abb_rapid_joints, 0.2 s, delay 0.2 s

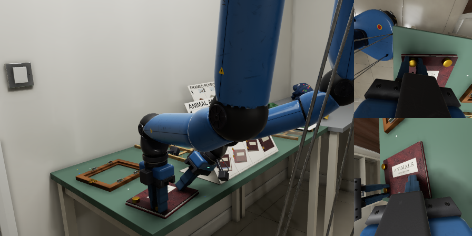R joints -27 -2 74 21 -31 11, 467 28 30, 50 46 -73, 16 -88 -44, 0. L joints -10 2 80 0 -82 100, 430 151 28, 0 0 -100, 100 0 0, 22. Torso joints 830. Base. Camera -153 609 433, 71 -67 -21, -69 -72 -5
T_ROB_R: MoveAbsJ [-27.1,-2.5,73.7,20.7,-31.0,11.2], vmax, fine, tool0;
T_ROB_R: g_MoveTo 0.0;
T_ROB_L: MoveAbsJ [-10.4,1.5,80.3,0.0,-81.7,100.4], vmax, fine, tool0;
T_ROB_L: g_MoveTo 22.0;
Set_torso [830.3];
Set_base [0.0,0.0,0.0];

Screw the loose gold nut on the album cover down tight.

T_ROB_R: MoveAbsJ [-27.1,-2.2,72.4,20.4,-31.0,11.2], vmax, fine, tool0;
T_ROB_R: g_MoveTo 0.5;
T_ROB_L: MoveAbsJ [-10.3,1.6,80.1,0.2,-81.6,45.6], vmax, fine, tool0;
T_ROB_L: g_MoveTo 0.0;
Set_base [-0.1,0.1,0.0];
